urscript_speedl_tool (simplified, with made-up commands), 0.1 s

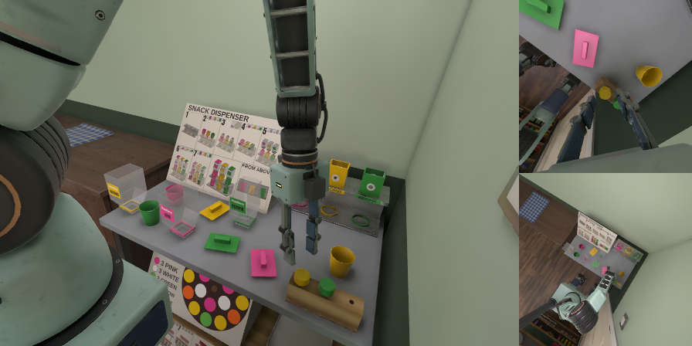R 104 378 385, 12 98 -15, 85 -2 52, 46. Base. Camera 506, 2 48 88, 100 -5 0

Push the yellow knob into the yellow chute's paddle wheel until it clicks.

speedl(in_tool([0.001, 0.001, 0.021, -0.01, 0.00, -0.04]), a=5)
rq_move(171)
set_base([0.000, 0.000, 0.00])
